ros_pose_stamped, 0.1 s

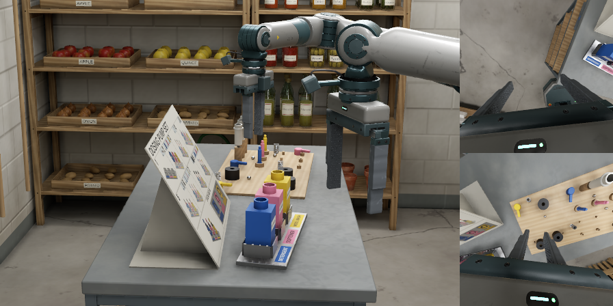R 526 -486 161, 0 1 -100, -84 -54 -1, 38. L 674 310 255, 0 0 -100, 0 -100 0, 128. Base. Camera 1323 1401 679, -35 -90 -27, -93 36 0
right_pose: {position: {x: 0.5259, y: -0.4855, z: 0.1606}, orientation: {x: -0.877, y: 0.480, z: 0.003, w: 0.005}}
right_gripper: {position: 0.0385}
left_pose: {position: {x: 0.6742, y: 0.3102, z: 0.2545}, orientation: {x: -1.000, y: 0.000, z: 0.001, w: 0.000}}
left_gripper: {position: 0.1280}
base: {forward: 0.0000, left: 0.0000, turn_left: 0.000}

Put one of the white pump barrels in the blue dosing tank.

right_pose: {position: {x: 0.5111, y: -0.5565, z: 0.1592}, orientation: {x: -0.851, y: 0.525, z: 0.002, w: 0.000}}
left_pose: {position: {x: 0.6743, y: 0.3101, z: 0.2545}, orientation: {x: -1.000, y: 0.000, z: 0.002, w: 0.000}}
base: {forward: 0.0000, left: 0.0001, turn_left: 0.000}
